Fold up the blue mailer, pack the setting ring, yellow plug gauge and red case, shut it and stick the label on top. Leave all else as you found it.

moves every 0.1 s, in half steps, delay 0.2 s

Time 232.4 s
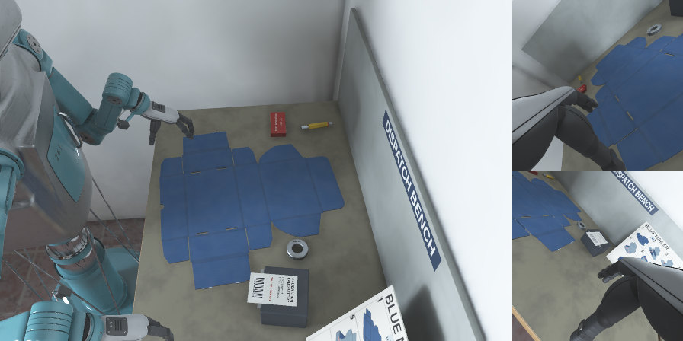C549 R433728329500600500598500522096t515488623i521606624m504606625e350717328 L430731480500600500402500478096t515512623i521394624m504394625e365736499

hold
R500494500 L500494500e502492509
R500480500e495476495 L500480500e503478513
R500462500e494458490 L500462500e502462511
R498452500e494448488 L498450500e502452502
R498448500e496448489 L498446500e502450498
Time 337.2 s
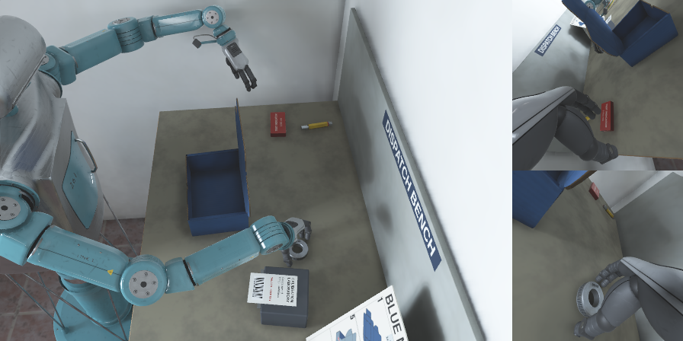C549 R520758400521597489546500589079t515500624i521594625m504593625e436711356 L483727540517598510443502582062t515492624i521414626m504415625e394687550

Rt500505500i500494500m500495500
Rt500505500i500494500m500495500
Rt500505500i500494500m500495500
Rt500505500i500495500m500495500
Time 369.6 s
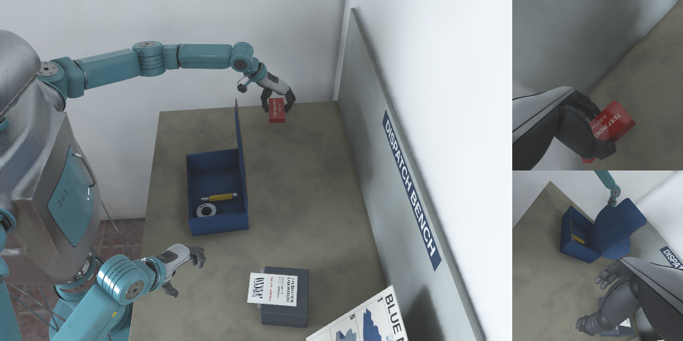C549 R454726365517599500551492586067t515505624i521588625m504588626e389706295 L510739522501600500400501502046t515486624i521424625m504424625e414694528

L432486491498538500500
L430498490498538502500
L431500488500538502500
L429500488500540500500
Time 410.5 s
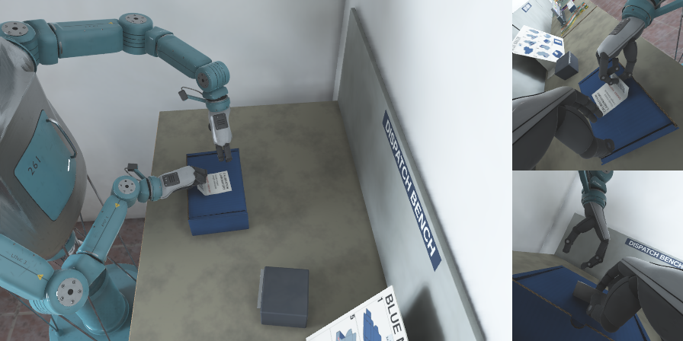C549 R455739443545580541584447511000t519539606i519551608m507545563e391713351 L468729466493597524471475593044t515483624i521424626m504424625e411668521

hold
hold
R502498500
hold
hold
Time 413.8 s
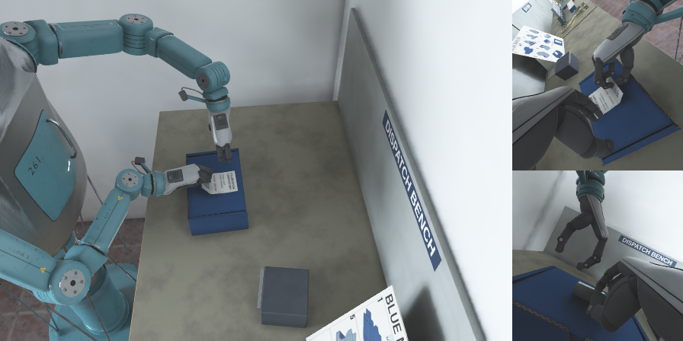C549 R459738444549579535584447502000t519539606i520551608m507545563e390715357 L468729465493597524471476593044t515483624i521424626m504424625e412669521

L512520447
L504532466
L502536484
L501536494
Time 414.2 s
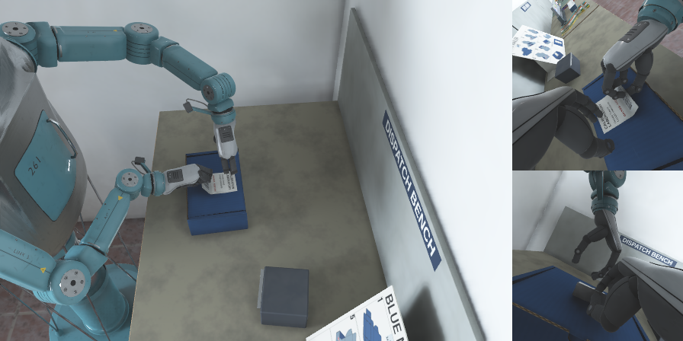C549 R459738444549579535585447502000t519539606i519551608m507545563e390715357 L472731454493597524471475593044t515483624i521424626m504424625e417670511

L500532500
L500520500
hold
Li500497500
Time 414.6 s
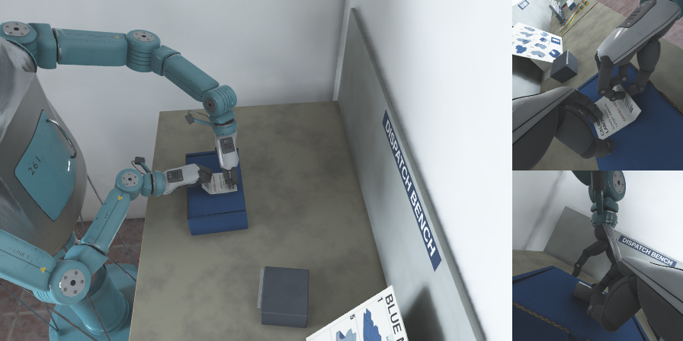C549 R459738444549579535584447502000t519539606i519551608m507545563e390715357 L472738452494597523471476593042t515483624i521426625m504424625e417674508

Rt501506497i501494496
Rt501504498i501496497 Li500495501m500498501
R500498500502500502500t500501499i500498499 Lm500497501
R498498502501500506500t500499500i500501500 Li500494501
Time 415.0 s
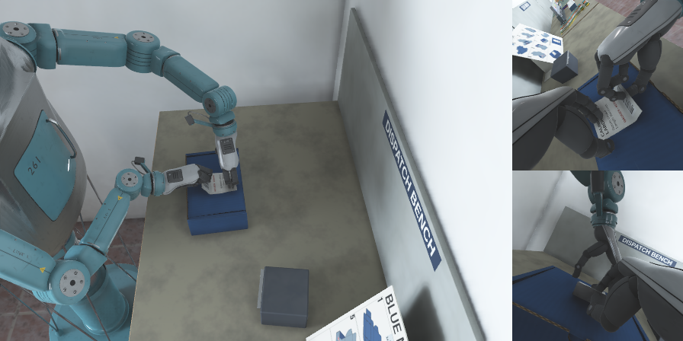C549 R458738444549579535584446502000t519539606i519551608m507545563e390715357 L473738452494597522471477593041t515483624i521427625m504425625e417674508

R498498502500500508500t500498500
R496498501500500508500t500498500i499502500 Li499493501m499497501
R492498500500500508500t501497500i500503500
R485498501498500510500t501494501i499508500m500500502 Li499492501m500496501
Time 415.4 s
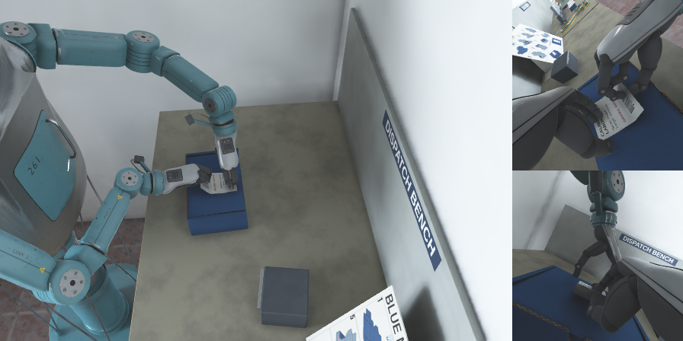C549 R458738444547581536586449502000t518538606i519552608m507545563e390715357 L473738452494597522471477593042t515483624i521426625m504425625e417674508

R477496501498500510500t500489500i498515499 L499512506i500492501
R469492499500498508500t499487499i498514499m500498507 Li500491501
R466484486501498506500t499485499i499508500m500498508 Lm500496502
R472476469t500487499i500502500m500499507e494500464 Li499491501
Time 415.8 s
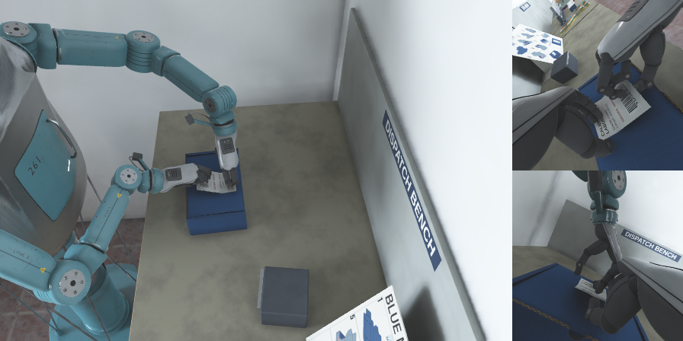C549 R455738444541584535589455502005t518532608i518561608m507545564e390715357 L472738452494597522472477593042t515483624i521426625m504424625e417674508

R485470441500500498500t500491497i500499500m500501505e497494440 Li499491501
R501468424e498490428 Li500494501m499498501
R506480446t501500498e499492451
R504494480t500501498
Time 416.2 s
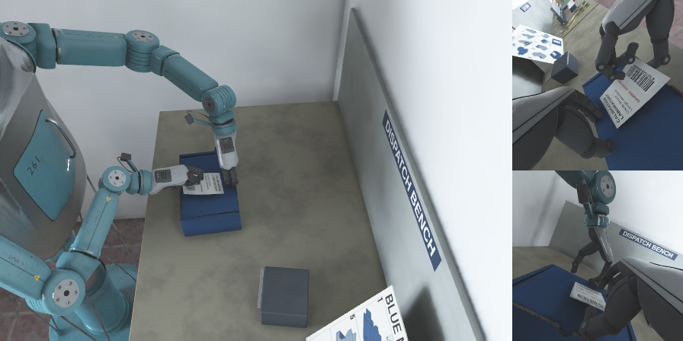C549 R450733437540585536590457502024t517517607i517568608m507543573e388715349 L472737452494597522471477593044t515483624i521423625m504423626e416674508

Rt501502498 Lm499498501
Rt500502498
Rt500502498
R502500500500500498500t500502499 Li500494500m500499500
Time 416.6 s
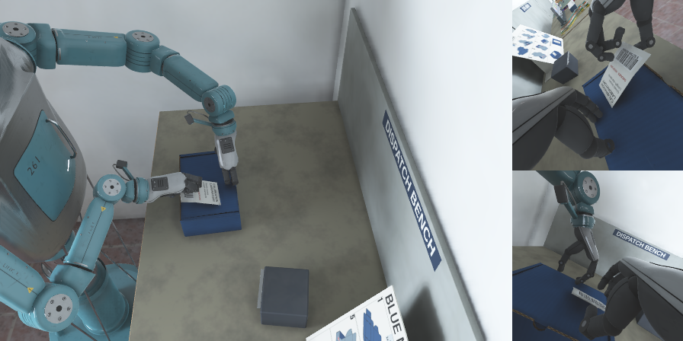C549 R450731430540584536590457502021t518520605i517568608m507544574e388714343 L472737452494597522471477593044t515483624i521424626m504423626e417674508

hold
hold
Rt500501500
hold
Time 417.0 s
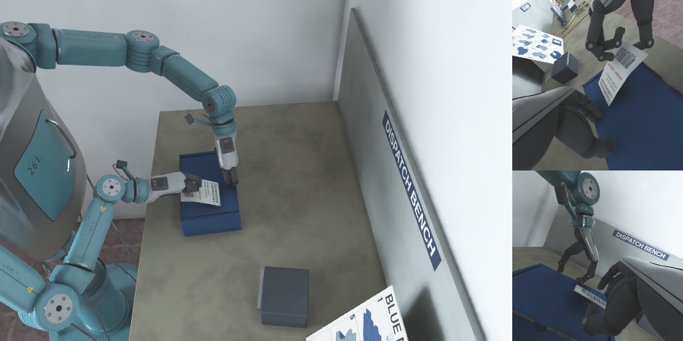C549 R450730430541584536590456502018t518523604i517568608m507544574e388714343 L472738452494597522471477593044t515483624i521424625m504423625e417674508

hold
Rt500501500
Rt499501501 Lm500500501
hold
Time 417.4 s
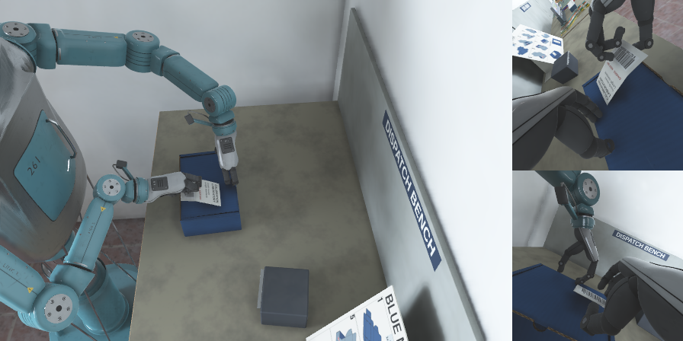C549 R450730430541584536590456502017t518523604i517568608m507544574e388714343 L472738452494597522471477593044t515483624i521424625m504423625e417674508

Rt499501502 L499508504e502492500
Rt499500502 L499492504
R502498500 L498474518i500495501
R500492500 L495456542i500500501
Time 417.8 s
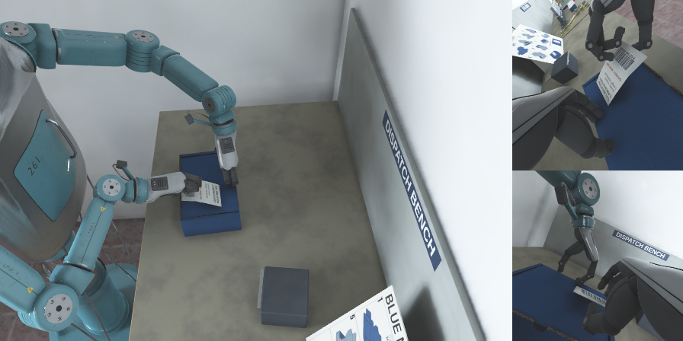C549 R450730430541584536590456502016t517524605i517568608m507544574e388714343 L472737452494597522471477593044t515483624i521423625m504423625e417674509

R503486507498500500500 L479452565i500505499m500501499
R508486520494500501500 L452460577i500505499
R514490536492500500500 L442474573
R520496548490500498500 L457488554i500501500
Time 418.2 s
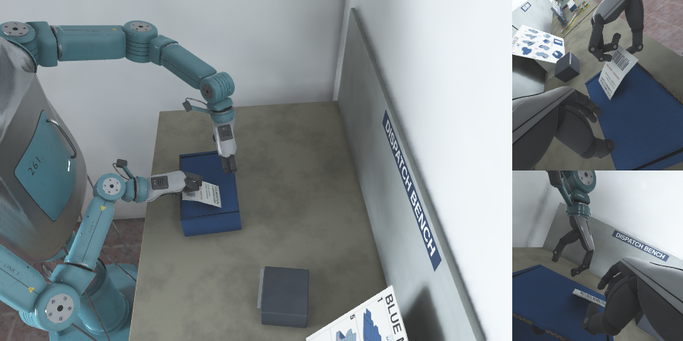C549 R451729431541584535590456502017t516524607i517568608m507544574e388714343 L470730460494597524471476593046t515483624i521420626m504423626e414669516

R522502550490500498500t501499500 L475498529
R519506541e520492546 L487502513
R512510527496500499500 L491504502
R501516513 L495506497
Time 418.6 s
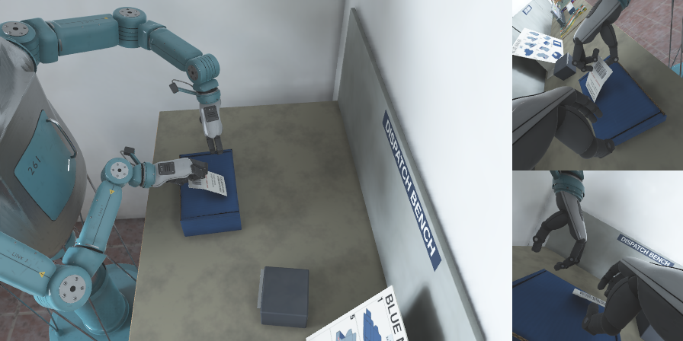C549 R454728439541586530589455505017t516524607i517568608m507544574e393713354 L461727472494597523471476593044t515483624i521424625m504424625e406668529

R493522505 L496506489
R488526499 L498506483
R486526497 L498506481
R484526496 L496506481
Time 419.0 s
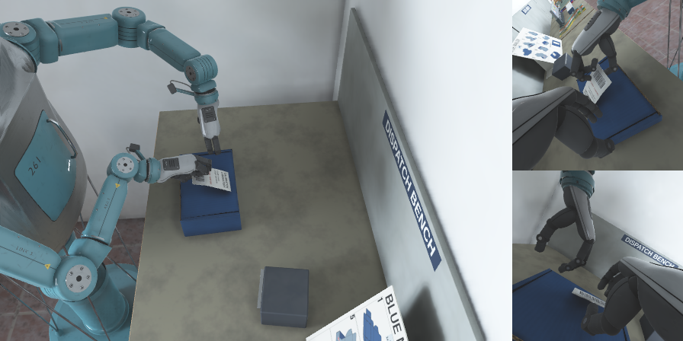C549 R455731443542587528589455506017t517523607i517568608m507544574e394713358 L460727471494597524471476593044t515483624i521424625m504424625e405668529

R486522497 L498504481
R490518500t500501499 L500502484
R494512501 L501502488
L501502494
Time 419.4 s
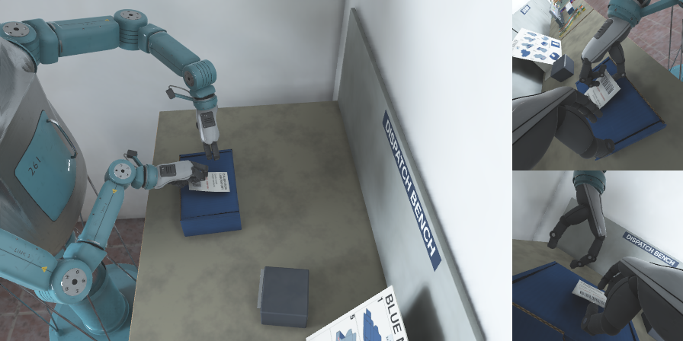C549 R452736443542586528589455506017t517523607i517568608m507544574e390714357 L459729467494597524471476593044t515483624i521424625m504424625e407669527

R498502500 Le502494498
Rt499500500
hold
hold
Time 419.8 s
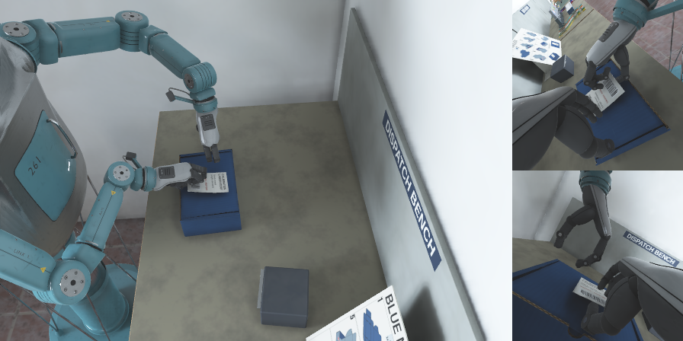C549 R452738443542586528589455506017t517524606i517568608m507544574e389715357 L460729466493597524471475593044t515483624i521424625m504424625e407669526

hold
hold
L514502472
L529506445
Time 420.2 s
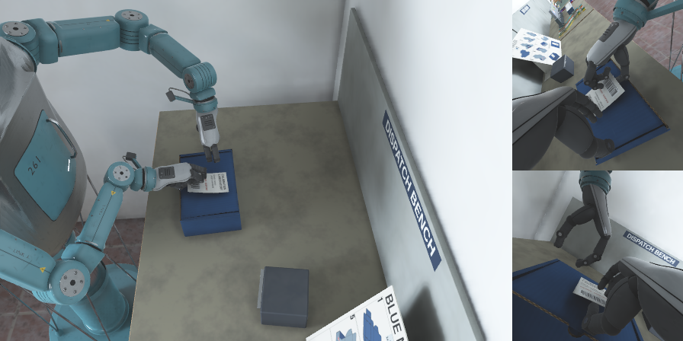C549 R451738443542586528589455506017t516524606i517568608m507544574e389715357 L460729466493597524471476593044t515483624i521424625m504424625e407668526

Rt500499501 L525512434
L513522441
L504530462
Rt501500500 L502534484
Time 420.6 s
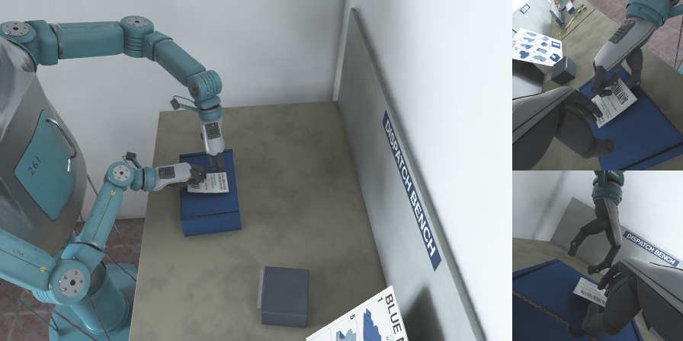C549 R452738442542586528589455506017t516524606i517568608m507544574e389715357 L464730456493597524471475593044t515483624i521424625m504424625e413670518

L501534496
L500530498
L500520500
L499514504
